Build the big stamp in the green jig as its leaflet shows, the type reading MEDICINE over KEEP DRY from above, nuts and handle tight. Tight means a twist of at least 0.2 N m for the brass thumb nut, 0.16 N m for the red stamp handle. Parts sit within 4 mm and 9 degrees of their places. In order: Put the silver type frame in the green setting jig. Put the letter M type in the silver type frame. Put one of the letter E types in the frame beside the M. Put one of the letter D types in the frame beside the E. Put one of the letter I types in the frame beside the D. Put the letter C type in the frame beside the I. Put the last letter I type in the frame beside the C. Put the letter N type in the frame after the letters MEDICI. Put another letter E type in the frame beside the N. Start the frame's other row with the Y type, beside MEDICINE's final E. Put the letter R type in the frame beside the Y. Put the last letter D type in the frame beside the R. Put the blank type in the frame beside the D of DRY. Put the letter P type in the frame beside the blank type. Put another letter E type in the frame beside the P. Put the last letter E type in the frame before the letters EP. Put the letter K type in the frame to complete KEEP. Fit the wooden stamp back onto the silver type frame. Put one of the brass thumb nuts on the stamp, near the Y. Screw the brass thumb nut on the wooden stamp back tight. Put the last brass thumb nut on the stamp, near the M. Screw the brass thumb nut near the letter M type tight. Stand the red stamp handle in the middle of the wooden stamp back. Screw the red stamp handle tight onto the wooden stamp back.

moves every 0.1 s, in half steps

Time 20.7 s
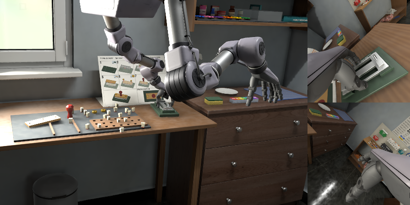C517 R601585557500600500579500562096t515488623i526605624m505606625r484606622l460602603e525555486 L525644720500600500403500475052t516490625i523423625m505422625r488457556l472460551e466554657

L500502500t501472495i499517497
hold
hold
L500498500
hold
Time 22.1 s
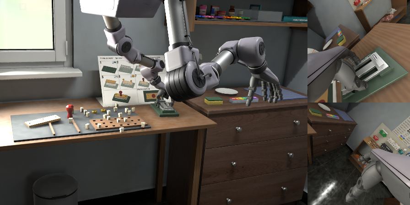C517 R601585557500600500579500562096t515488623i526605624m505606625r484606622l460602603e525555486 L525644720499600501403500475054t515491625i523422625m505421625r488457556l472460551e465554657

hold
L498502501i500499500m500499500
Lt499500500i500499500m500499500
Lt500503500i500497500m500496500
Lt500506500i501492500m500493500r500502503l500501503
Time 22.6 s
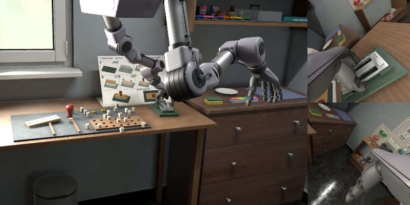C517 R601585557500600500579500562096t515488623i526605624m505606625r484606622l460602603e525555486 L525644720499600501403499475060t515493624i524418625m505418625r488457556l472460551e466554657

Lt500505500i501492500m500493500r500501505l500501504
Lt500501500r500501505l500501504
Li500499500r500501506l500501504
Ll500501504
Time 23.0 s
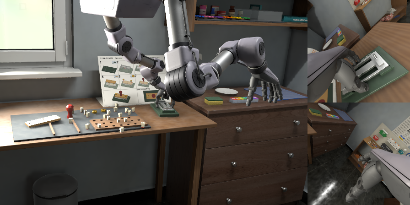C517 R601585557500600500579500562096t515488623i526605624m505606625r484606622l460602603e525555486 L525644720499600501403499476069t515496624i524412626m505412625r489459563l473461556e466554657

L500498500r500501504l500501504
L500488500r500501502
L500478500l500501501
L499472498
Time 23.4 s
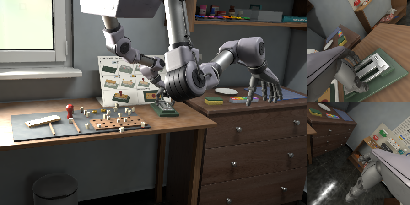C517 R601585557500600500579500562096t515488623i526605624m505606625r484606622l460602603e525555486 L525641720499600501403499476068t515495624i524412626m505412625r489460566l473462559e464555656

L499472498
L500484500
hold
L500500500
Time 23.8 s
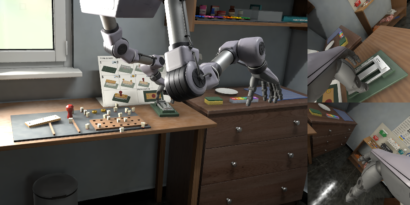C517 R601585557500600500579500562096t515488623i526605624m505606625r484606622l460602603e525555486 L525638720499600501403499476068t515495624i524412626m505412625r489460566l473463559e461556654

hold
hold
Lt499502500i500497500m500506499
Lt500507501i501491501m500526489
Lt500513500i501490501m500538470
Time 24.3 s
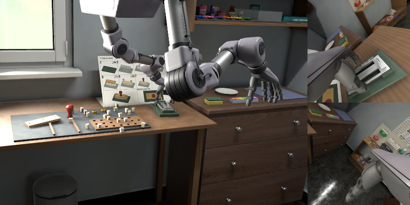C517 R601585557500600500579500562096t515488623i526605624m505606625r484606622l460602603e525555486 L525638720499600501403499476068t515498625i525407626m505422622r489460566l473463559e461556654

Lt500514498i501490499m500534457
Li501492498m500518466
hold
Lm500502493
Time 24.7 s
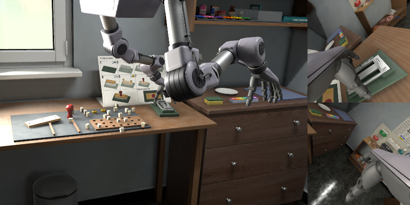C517 R601585557500600500579500562096t515488623i526605624m505606625r484606622l460602603e525555486 L525638720499600501403499476069t515511623i526398626m505456580r489460566l473463559e461556654

Lm500500496
hold
L492498498500496500500t501492501i500503501
L470496494500484500500t500488501i499507501m500500499
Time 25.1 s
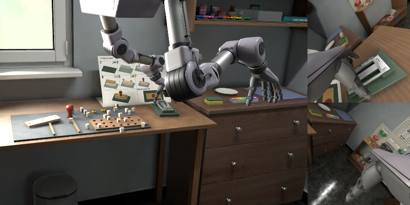C517 R601585557500600500579500562096t515488623i526605624m505606625r484606622l460602603e525555486 L524638720499600501403499474069t515510623i526395625m505457575r489460566l473463559e460557654

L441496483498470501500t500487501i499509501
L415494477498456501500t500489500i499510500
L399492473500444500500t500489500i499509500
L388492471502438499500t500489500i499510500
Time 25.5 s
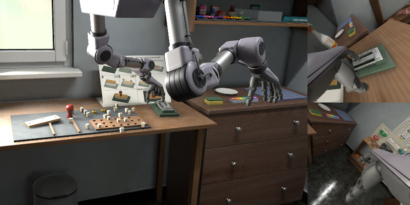C517 R601585557500600500579500562096t515488623i526605624m505606625r484606622l460602603e525555486 L508636715498600500416498446047t515494624i525408626m505457574r489460566l473463559e441563642

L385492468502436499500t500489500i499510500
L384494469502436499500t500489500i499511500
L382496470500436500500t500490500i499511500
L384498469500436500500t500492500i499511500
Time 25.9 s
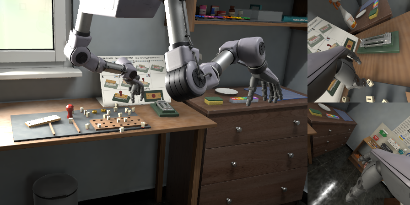C517 R601585557500600500579500562096t515488623i526605624m505606625r484606622l460602603e525555486 L482635708499600499450499413026t515481624i523422626m505457574r489460566l473463559e420562628

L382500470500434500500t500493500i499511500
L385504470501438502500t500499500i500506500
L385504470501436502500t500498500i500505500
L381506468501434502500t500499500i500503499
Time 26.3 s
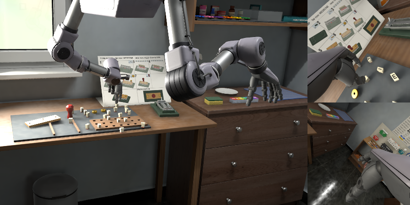C517 R601585557500600500579500562096t515488623i526605624m505606625r484606622l460602603e525555486 L457635701500600499497499400017t515476624i522432626m505457574r489460566l473463559e405557620

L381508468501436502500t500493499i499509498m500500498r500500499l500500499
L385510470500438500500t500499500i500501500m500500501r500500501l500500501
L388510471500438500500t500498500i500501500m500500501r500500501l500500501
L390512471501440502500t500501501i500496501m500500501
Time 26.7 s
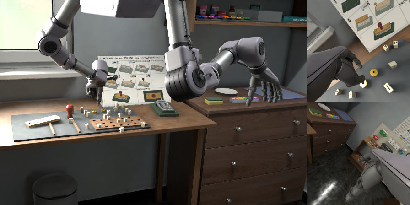C517 R601585557500600500579500562096t515488623i526605624m505606625r484606622l460602603e525555486 L432637694501600500543499410011t515473624i522436625m505457574r489460566l473463560e394550617

L404512474501448502500
L429510482499462503500t500501500
L457506490499476503500
L482502495
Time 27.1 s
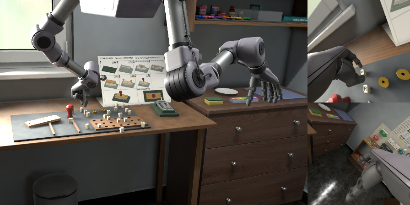C517 R601585557500600500579500562096t515488623i526605624m505606625r484606622l460602603e525555486 L416638690500600500568500427013t515473624i522434626m505457574r489460566l473463560e389547618

hold
L500500500500498500500
L501500502
hold
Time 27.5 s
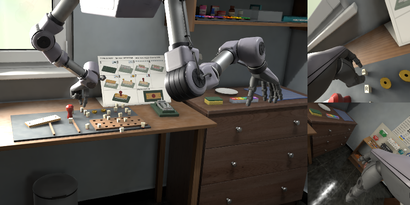C517 R601585557500600500579500562096t515488623i526605624m505606625r484606622l460602603e525555486 L416639690500600500569500428013t515473624i522434626m505457574r489460566l473463560e389547618

hold
L493512504
L487524509
L490530507
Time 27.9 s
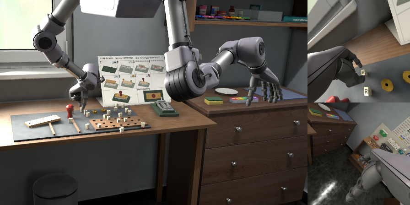C517 R601585557500600500579500562096t515488623i526605624m505606625r484606622l460602603e525555486 L414642691500600500569500428013t515473624i522434626m505457574r489460566l473463560e390547618

L498528501
L502518499
hold
hold
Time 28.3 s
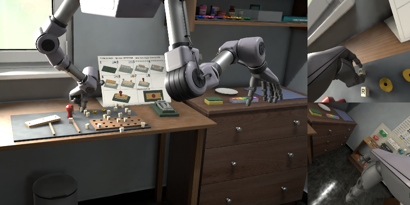C517 R601585557500600500579500562096t515488623i526605624m505606625r484606622l460602603e525555486 L414645691500600500569500428013t515473624i522434626m505457574r489460566l473463560e393549618

hold
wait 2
Lt500496500i500504500
Lt500495500i499505500
Lt500495500i500506500
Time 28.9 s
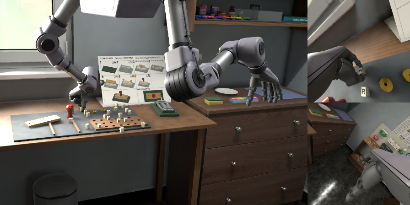C517 R601585557500600500579500562096t515488623i526605624m505606625r484606622l460602603e525555486 L414645691500600500569500428007t515470624i522438626m505457574r489460566l473463560e393549618

Lt500496500i499506500
Lt500500499i500502500
Lt501495499i500505498m500500499r500500499l500500499
Lt501491497i499509496m500500497r500500497l500500497
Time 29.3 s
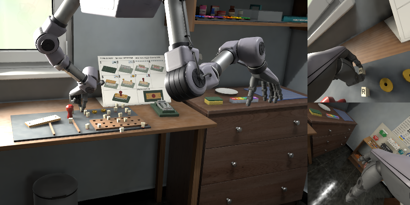C517 R601585557500600500579500562096t515488623i526605624m505606625r484606622l460602603e525555486 L414645691500600500569500428006t515469624i522440626m505457574r489460566l473463560e392549618

Lt501488497i499511496
L500494500m500500497r500500497l500500497
L504480499500502500500t502489497m500500497r500500497l500500498
L528470506501512502500m500500497r500500497l500500498
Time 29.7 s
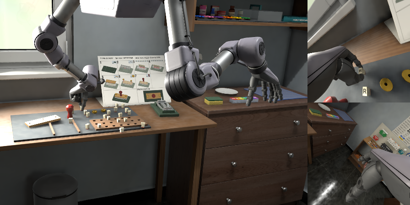C517 R601585557500600500579500562096t515488623i526605624m505606625r484606622l460602603e525555486 L414643691500600500569500427004t514468624i522441625m505456570r489460562l473463556e391548618

L565468512503530501500m500500497r500500497l500500498
L598472515506546501500
L609476517506552501500i499511496m500500497r500499497l500499498
L616476517506556501500
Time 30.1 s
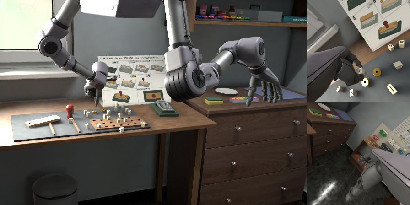C517 R601585557500600500579500562096t515488623i526605624m505606625r484606622l460602603e525555486 L436636695499600504539504408004t514468624i522441625m505456566r488459558l473462553e396552616

L619478520507556500500t503489497m500500497r500499498l500499498
L617482519508556497500
L617488519508556497500m500499498r500499499l500499499
L619492520508558497500
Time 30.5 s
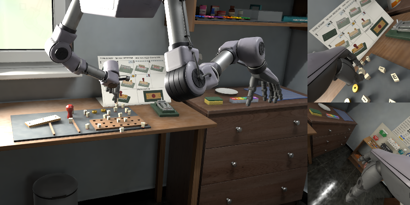C517 R601585557500600500579500562096t515488623i526605624m505606625r484606622l460602603e525555486 L462633699502600510497510400005t514468624i522441625m505456564r488458557l472461552e406558615

L623494520507560496500
L623496520506560494500m500499499r500499499l500499499
L621498521506560494500
L621502521504560492500
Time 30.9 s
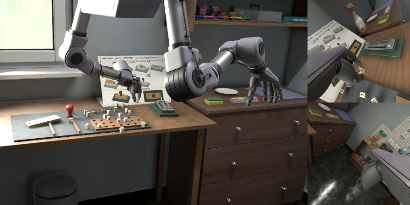C517 R601585557500600500579500562096t515488623i526605624m505606625r484606622l460602603e525555486 L489632704510599512454515412005t514468624i522441625m505455563r488457556l472460551e419563619

L622504523504560492500
L618504523503558493500
L611506520502554492500
L596506516500546493500
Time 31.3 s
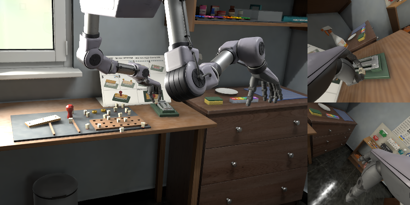C517 R601585557500600500579500562096t515488623i526605624m505606625r484606622l460602603e525555486 L511633708518598509426519435005t514468624i522441625m505455562r488457556l472460551e436565630

L573504512499534496500
L543504508499522496500
hold
hold
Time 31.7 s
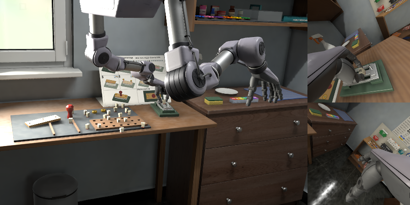C517 R601585557500600500579500562096t515488623i526605624m505606625r484606622l460602603e525555486 L522634710522597506417522449005t514468624i522441625m505455562r488457556l472460551e443564637

L499500498
hold
L500506500
L499518498
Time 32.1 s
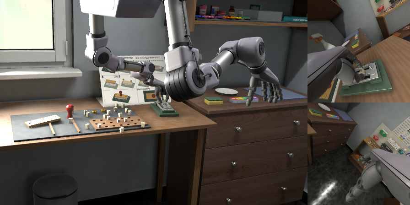C517 R601585557500600500579500562096t515488623i526605624m505606625r484606622l460602603e525555486 L522635710522597506417522449005t514468624i522441625m505455562r488457556l472460551e444564637

L499522498
L500520500
L500516500
L499510498
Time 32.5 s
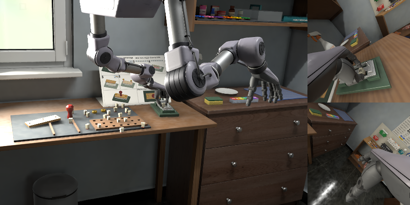C517 R601585557500600500579500562096t515488623i526605624m505606625r484606622l460602603e525555486 L522639710522597506417522449005t514468624i522441625m505455562r488457556l472460551e445564638

L497504499499500503500
L494502499497500507500
L500502500495500515500
L507506500493500526500
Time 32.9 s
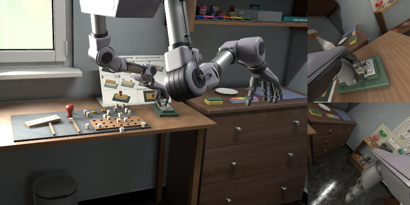C517 R601585557500600500579500562096t515488623i526605624m505606625r484606622l460602603e525555486 L522639710514599503415514449005t515467624i522440626m505455562r488457556l472460551e447564638

L512506500493500529500
L511504498495500522500
L507504496497500514500
L504502495
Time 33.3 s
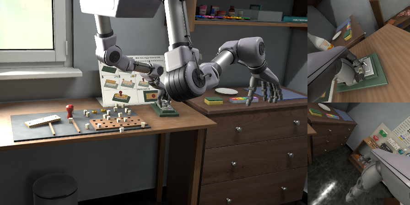C517 R601585557500600500579500562096t515488623i526605624m505606625r484606622l460602603e525555486 L523641709500600500414500448005t515468624i522440625m505455562r488457556l472460551e455563639

L502500496
hold
hold
hold
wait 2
